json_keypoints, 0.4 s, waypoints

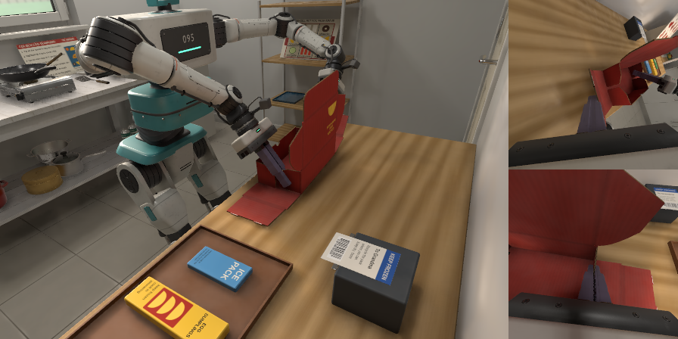R 539 -116 37, 62 5 -78, 0 -100 -7, 2. L 511 239 76, 19 -68 -71, -18 -73 65, 0. Base. Camera 867 -748 480, -49 72 -50, 84 54 -5
{"right": {"points": [464.3, -122.9, 130.9, 538.8, -105.4, 37.8, 538.8, -127.5, 36.3]}, "left": {"points": [488.2, 320.1, 160.6, 509.4, 231.3, 82.1, 513.0, 246.0, 69.0]}, "base": [0.0, 0.0, 0.000]}

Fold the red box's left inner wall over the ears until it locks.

{"right": {"points": [462.8, -112.6, 125.0, 538.1, -102.6, 31.6, 538.0, -122.6, 31.5]}, "left": {"points": [488.1, 258.0, 190.2, 504.9, 150.3, 127.0, 517.8, 208.2, 78.4]}}
